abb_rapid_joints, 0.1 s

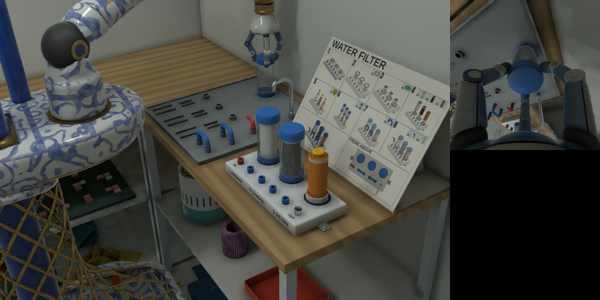R joints -26 66 -38 52 36 72 50, 673 115 130, 0 0 -100, 57 -82 0, 53, tips 0 -34 146, 31 18 146, -30 18 146. Torso joints 584. Base. Camera -135 -1278 782, 36 77 -52, 89 -45 -6
MoveAbsJ [-26.0,66.0,-38.1,51.7,36.3,72.1,50.3], vmax, fine, tool0;
g_MoveTo 53.4;
Set_thumb [0.0,-33.8,146.4];
Set_index [30.8,17.6,146.2];
Set_middle [-30.1,17.5,146.0];
Set_torso [583.7];
Set_base [0.0,0.0,0.0];

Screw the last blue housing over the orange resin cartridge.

MoveAbsJ [-25.8,64.5,-38.0,52.0,35.5,73.1,48.5], vmax, fine, tool0;
g_MoveTo 38.4;
Set_thumb [0.0,-19.1,141.7];
Set_index [13.0,7.2,139.8];
Set_middle [-12.4,7.0,139.5];
